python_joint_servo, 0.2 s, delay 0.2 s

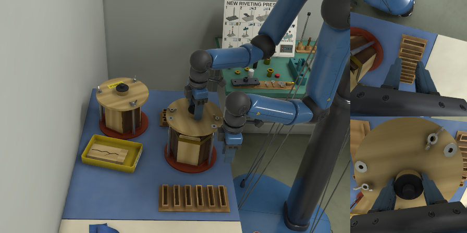R joints -43 27 78 0 -104 20, 453 137 224, 0 0 -100, -40 92 0, 52. L joints 27 -10 124 0 -113 -16, 329 338 216, 0 -1 -100, -18 98 -1, 30. Torso joints 828. Base. Camera 448 1275 1149, 5 -76 -64, -99 -11 5
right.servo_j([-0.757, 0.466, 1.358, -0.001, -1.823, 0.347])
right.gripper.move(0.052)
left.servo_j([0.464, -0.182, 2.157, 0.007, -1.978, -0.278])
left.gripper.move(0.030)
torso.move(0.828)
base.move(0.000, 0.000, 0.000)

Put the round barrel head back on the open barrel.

right.servo_j([-0.760, 0.470, 1.350, 0.000, -1.818, 0.350])
right.gripper.move(0.042)
